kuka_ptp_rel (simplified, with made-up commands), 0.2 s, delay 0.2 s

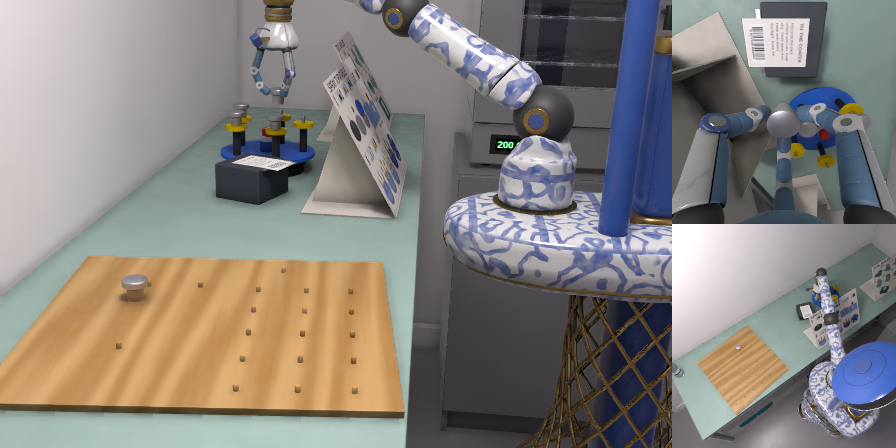R joints 20 53 -17 33 13 95 22, 615 -251 228, 0 0 -100, 64 -77 0, 34, tips 0 -26 146, 21 12 146, -21 12 146. Torso joints 583. Base. Camera 255 1568 530, 11 -94 -32, -99 -13 2

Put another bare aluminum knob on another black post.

PTP_REL {A1 -0.28, A2 -0.34, A3 -0.06, A4 0.59, A5 -0.10, A6 -0.27, A7 0.09}
GRIP(19.1)
SET_base({forward 0.0, left -43.4, turn_left 0.01})
